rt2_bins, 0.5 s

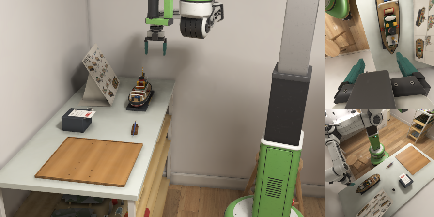R 685 -425 1117, 0 0 -100, 97 24 1, 94. Base. Camera -148 1606 1692, 33 -86 -39, -93 -37 2

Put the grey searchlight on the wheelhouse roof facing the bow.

1 128 128 128 128 128 128 1 128 128 128
